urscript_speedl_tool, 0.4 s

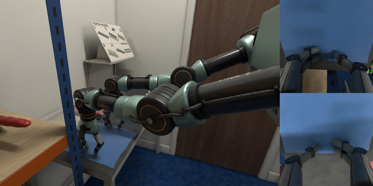R -121 442 692, -1 100 0, -94 -1 35, 36, tips 0 -27 146, 12 26 147, -12 26 147. L -193 442 512, -2 100 -1, 93 2 -36, 36, tips 0 27 146, 12 -26 147, -12 -26 147. Base. Camera 1216, 1 34 94, 100 -3 0

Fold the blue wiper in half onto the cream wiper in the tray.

speedl(in_tool([0.000, 0.000, 0.015, 0.00, 0.00, 0.00]), a=5) # right
rq_move(182) # right
set_thumb([0.000, 0.000, 0.000]) # right
set_index([0.000, 0.000, 0.000]) # right
set_middle([0.000, 0.000, 0.000]) # right
speedl(in_tool([0.001, 0.001, 0.013, 0.00, 0.00, 0.00]), a=5) # left
rq_move(183) # left
set_thumb([0.000, 0.000, 0.000]) # left
set_index([0.000, 0.000, 0.000]) # left
set_middle([0.000, 0.000, 0.000]) # left
set_base([0.000, 0.000, 0.000])
